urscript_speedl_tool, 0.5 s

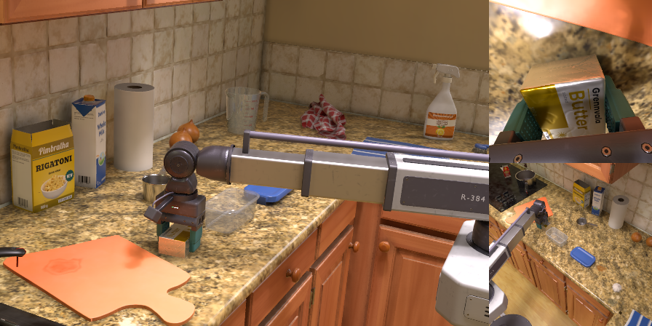R -98 629 1359, 0 100 0, -95 0 32, 62. Base. Camera 649, 2 31 95, 100 -7 0

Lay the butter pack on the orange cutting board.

speedl(in_tool([0.000, 0.000, -0.060, 0.00, 0.00, 0.00]), a=5)
rq_move(114)
set_base([0.000, 0.000, 0.000])
